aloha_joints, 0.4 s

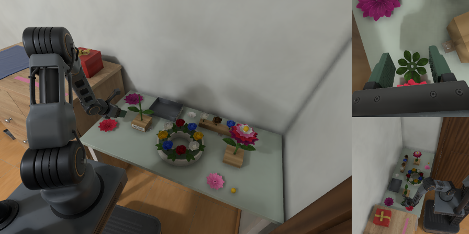R joints -25 42 121 -120 35 -20, 518 112 58, 67 -24 -70, -34 -94 0, 59. Torso joints 511. Camera -111 -340 720, 71 16 -69, 26 -96 5
[-0.441, 0.738, 2.117, -2.088, 0.617, -0.349, 0.63, 0.511]

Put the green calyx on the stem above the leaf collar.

[-0.511, 0.430, 2.280, -1.741, 0.622, -0.704, 0.60, 0.511]
